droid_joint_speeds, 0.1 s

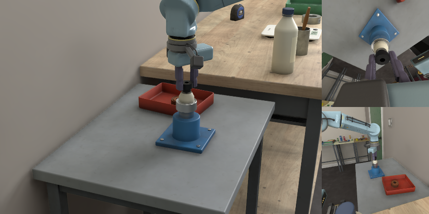R joints -24 38 -5 72 -21 84 31, 618 211 152, 0 -1 -100, -60 -80 1, 29. Torso joints 458. Camera 262 1191 555, 35 -84 -41, -92 -38 -1

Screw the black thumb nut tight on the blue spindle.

[-0.25, 0.05, -0.53, -0.06, 0.29, 0.09, 1.80, 0.68, 0.000]
